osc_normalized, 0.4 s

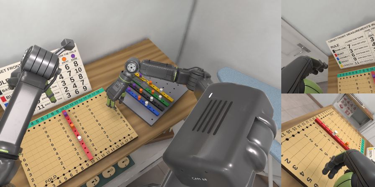R 463 -274 83, 1 0 -100, 27 96 0, 25, tips 15 27 124, 24 67 126, 6 66 125, -10 40 66, -21 40 59. L 555 3 430, 0 0 -100, -100 0 0, 96, tips 15 12 123, 21 -106 124, 4 -106 125, -13 -107 122, -28 -104 102. Base. Camera 107 201 988, 26 -53 -81, -85 -52 7

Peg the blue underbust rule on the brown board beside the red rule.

[-0.245, -0.551, 0.000, -0.006, -0.002, 0.084, 0.49, 0.000, 0.000, 0.000, 0.000, 0.000, 0.000, 0.000, 0.000, 0.000, 0.000, 0.000, 0.000, 0.000, 0.000, 0.000, 0.000, 0.000, 0.000, 0.000, 0.000, 0.000, -1.00, 0.000, 0.000, 0.000, 0.000, 0.000, 0.000, 0.000, 0.000, 0.000, 0.000, 0.000, 0.000, 0.000, 0.000, 0.000, 0.000, 0.000, 0.000]
